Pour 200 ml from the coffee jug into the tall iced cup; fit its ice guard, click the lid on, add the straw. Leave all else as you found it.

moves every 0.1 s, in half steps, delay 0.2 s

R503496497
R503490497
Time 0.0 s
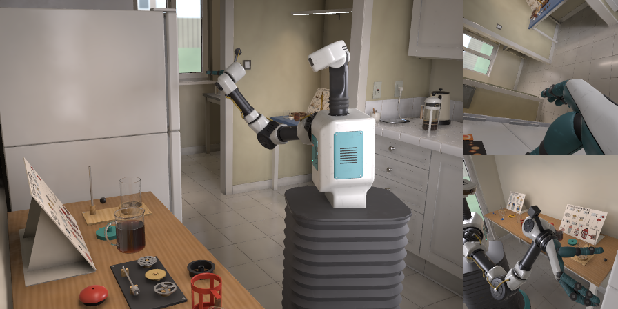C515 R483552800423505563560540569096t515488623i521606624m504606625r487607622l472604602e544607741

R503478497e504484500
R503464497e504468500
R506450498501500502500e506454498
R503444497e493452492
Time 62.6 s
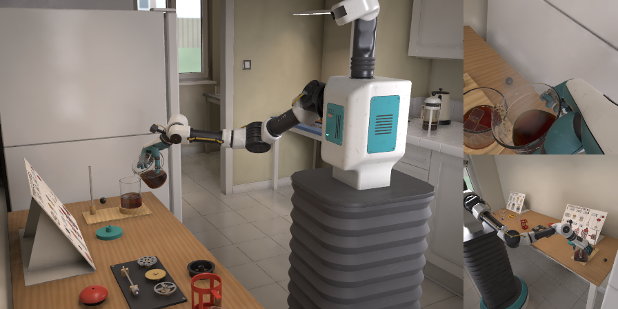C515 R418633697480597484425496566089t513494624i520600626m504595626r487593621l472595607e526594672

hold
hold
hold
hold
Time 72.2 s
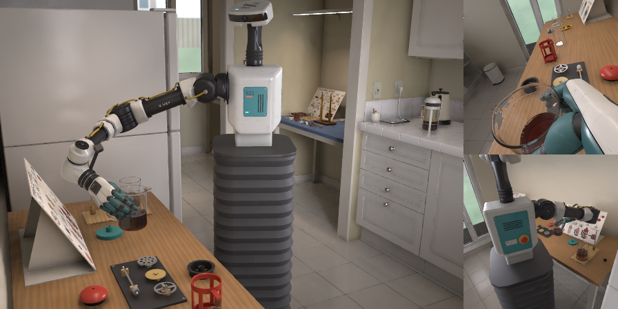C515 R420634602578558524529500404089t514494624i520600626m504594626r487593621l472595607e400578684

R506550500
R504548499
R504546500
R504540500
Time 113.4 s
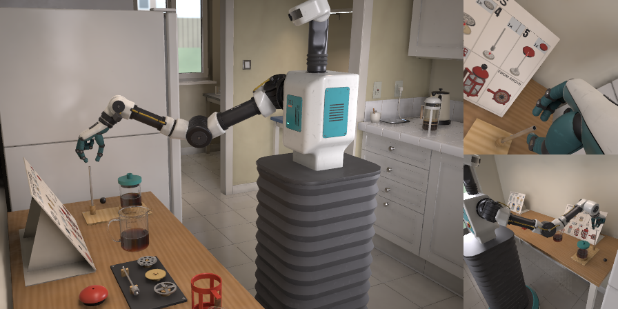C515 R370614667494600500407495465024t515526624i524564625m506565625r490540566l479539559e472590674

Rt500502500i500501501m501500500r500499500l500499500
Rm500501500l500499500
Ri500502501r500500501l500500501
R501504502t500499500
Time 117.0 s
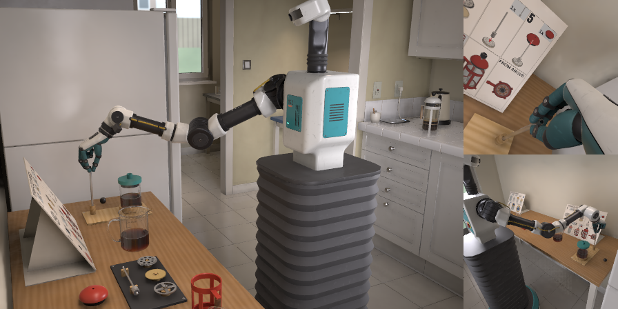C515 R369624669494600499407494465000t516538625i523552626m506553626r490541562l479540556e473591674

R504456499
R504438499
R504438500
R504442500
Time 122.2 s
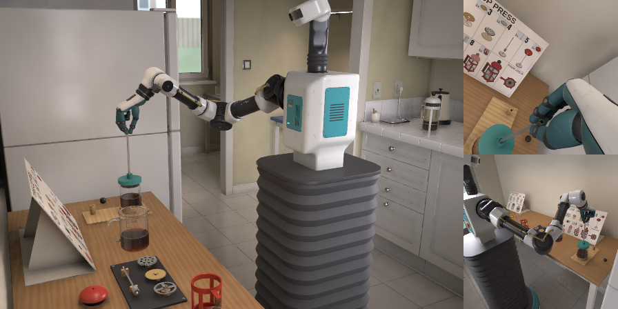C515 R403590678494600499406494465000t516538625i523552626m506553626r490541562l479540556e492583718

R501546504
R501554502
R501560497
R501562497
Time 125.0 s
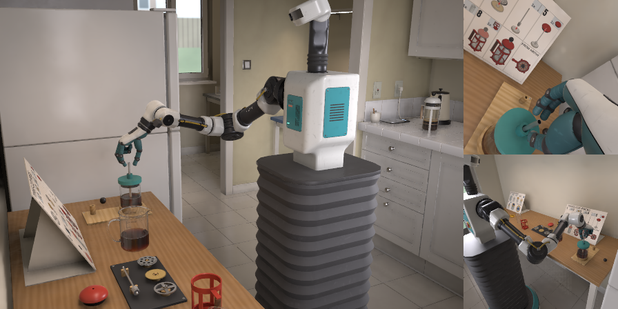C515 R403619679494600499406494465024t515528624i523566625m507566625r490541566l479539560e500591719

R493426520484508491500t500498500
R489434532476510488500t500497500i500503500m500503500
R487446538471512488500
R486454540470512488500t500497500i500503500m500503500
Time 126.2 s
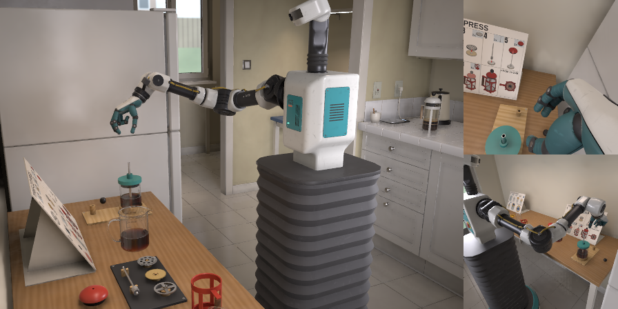C515 R398593692507593463402501481036t515522624i524572625m507572625r490541566l479539560e496570727

hold
hold
hold
hold
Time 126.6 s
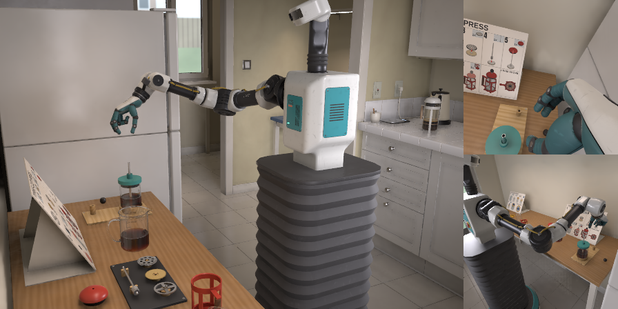C515 R398593692507593464402500481036t515522624i524572625m507572625r490541566l479539560e496570727

hold
hold
hold
hold
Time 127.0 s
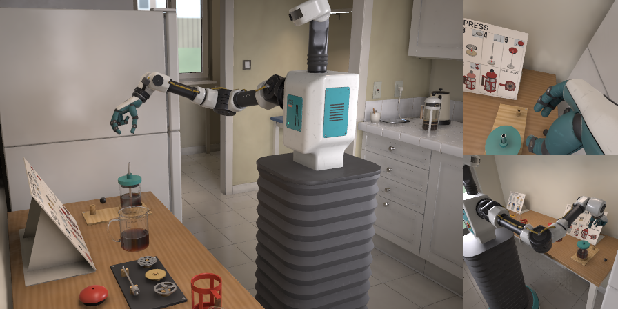C515 R398593692507593464402501481036t515522624i524572625m507572625r490541566l479539560e496570727

hold
hold
hold
hold
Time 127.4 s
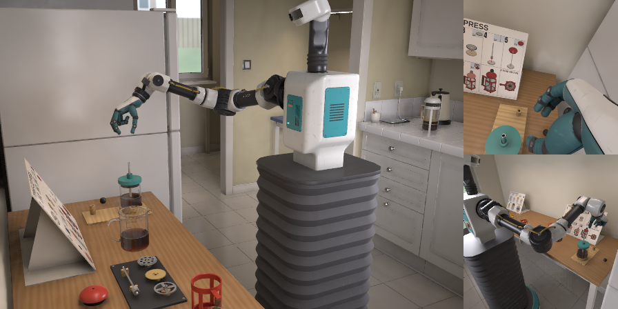C515 R398593692507593464402501481036t515522624i524572625m507572625r490541566l479539560e496570727

hold
hold
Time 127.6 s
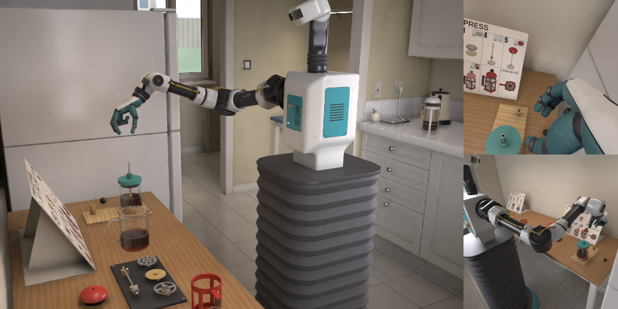C515 R398593692507593464402501481036t515522624i524572625m507572625r490541566l479539560e496570727

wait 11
R502496499498500501500
hold
hold
R503496497
done
